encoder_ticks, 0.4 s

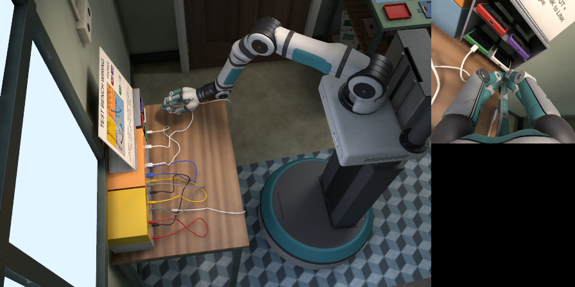R joints 33 81 81 -40 -56 114, 732 -274 871, 94 2 -34, -5 -98 -19, 7, tips 0 -12 146, 10 -3 146, 6 10 146, -6 9 145, -9 -3 146. Torso joints 848. Base. Camera 626 781 2360, -5 -49 -87, -99 11 0
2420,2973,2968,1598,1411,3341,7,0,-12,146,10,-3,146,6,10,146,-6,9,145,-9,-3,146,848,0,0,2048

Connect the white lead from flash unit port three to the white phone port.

2393,3084,2785,1604,1466,3415,0,0,0,139,-8,3,135,-4,-6,135,3,-4,135,7,2,135,848,0,0,2048
